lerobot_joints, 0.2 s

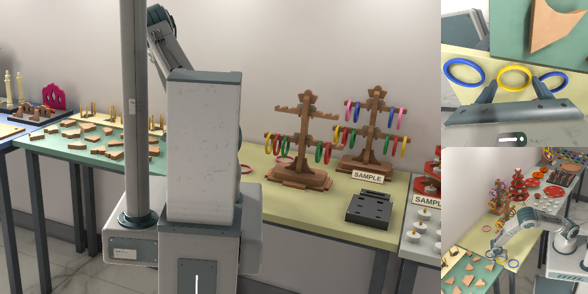R joints -41 50 -29 113 7 30 107, 496 69 21, -2 -34 -94, 100 -5 0, 76. Torso joints 513. Base. Camera -1018 -86 692, 93 6 -36, 8 -100 4
{"j1.pos": -41.3, "j2.pos": 50.0, "j3.pos": -28.9, "j4.pos": 112.6, "j5.pos": 7.1, "j6.pos": 29.6, "j7.pos": 106.5, "grip.pos": 69, "t1.pos": 513.0, "forward.pos": 0.0, "left.pos": 0.0, "turn_left.pos": 0.0}

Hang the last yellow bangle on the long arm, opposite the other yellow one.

{"j1.pos": -39.1, "j2.pos": 45.2, "j3.pos": -27.9, "j4.pos": 115.3, "j5.pos": 7.3, "j6.pos": 28.5, "j7.pos": 103.5, "grip.pos": 65, "t1.pos": 513.1, "forward.pos": 0.0, "left.pos": 0.0, "turn_left.pos": 0.0}
